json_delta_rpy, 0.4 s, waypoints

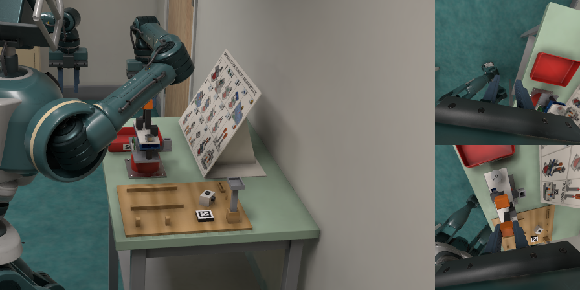R 452 29 212, -5 -14 -99, 86 -51 3, 24. L 364 301 186, -1 -1 -100, 86 -50 -1, 32. Base. Camera -681 -1425 930, 64 65 -41, 74 -67 7

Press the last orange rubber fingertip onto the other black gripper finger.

{"right": {"position": {"x": -0.4, "y": -0.1, "z": 5.5}, "grip": 0.00}, "left": {"position": {"x": -0.3, "y": -0.1, "z": 0.7}, "rotation": {"roll": 0.0, "pitch": -0.1, "yaw": 0.0}}, "base": {"forward": -0.1, "left": 0.1, "turn_left": 0.0}}
